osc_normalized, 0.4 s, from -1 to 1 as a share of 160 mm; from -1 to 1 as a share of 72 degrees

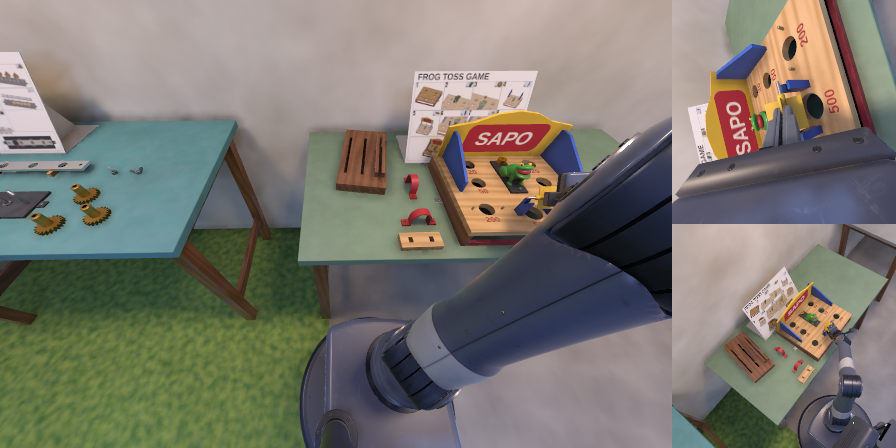R 406 -404 149, 62 -48 -61, -70 -1 -71, 2. Base. Head 0 53. Camera 14 153 561, 60 0 -80, 0 -100 0

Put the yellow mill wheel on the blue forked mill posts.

[0.002, -0.018, -0.055, -0.007, 0.000, -0.007, 1.00, 0.000, 0.000, 0.000, 0.000, 0.000]
